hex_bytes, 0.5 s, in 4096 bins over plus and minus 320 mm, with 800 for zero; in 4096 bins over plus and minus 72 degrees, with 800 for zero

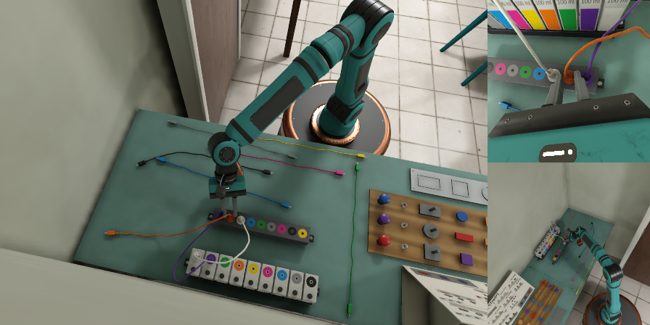R -27 932 253, 7 77 -64, -99 0 -11, 21. Camera 1002, 2 91 42, 100 -2 0

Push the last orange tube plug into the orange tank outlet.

7E080278D800800800CFB
